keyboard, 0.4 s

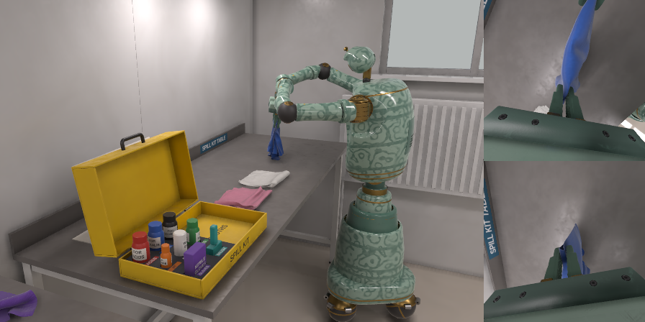R 185 468 2290, -18 98 8, 98 18 -4, 10. L 177 468 2141, -17 97 19, 98 17 -2, 7. Base. Camera 667, 0 30 96, 100 1 0

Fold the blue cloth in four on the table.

R> a8 f2 w3 e10 j7 x5 L> a34 f2 w7 e10 j6 x1
